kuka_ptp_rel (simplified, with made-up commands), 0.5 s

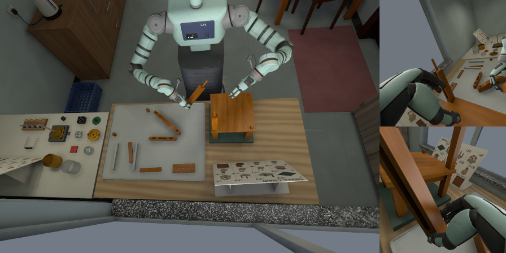R joints 36 44 -37 113 81 -73 60, 429 -71 936, -28 43 -86, 90 43 -7, 22, tips 13 16 104, 20 50 105, 3 50 105. L joints 46 60 -13 108 116 -83 40, 484 184 1146, -8 -46 -88, -81 54 -21, 52, tips 12 -7 105, 17 -72 105, 3 -72 105. Torso joints 293. Base. Camera 1016 74 2007, -37 -12 -92, -2 99 -12

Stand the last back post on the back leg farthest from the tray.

R: PTP_REL {A1 1.69, A2 -6.58, A3 2.82, A4 -11.74, A5 17.40, A6 6.38, A7 -17.43}
R: GRIP(6.7)
L: PTP_REL {A1 7.24, A2 -17.95, A3 -7.79, A4 -13.71, A5 15.88, A6 -3.84, A7 -12.13}
L: GRIP(52.5)
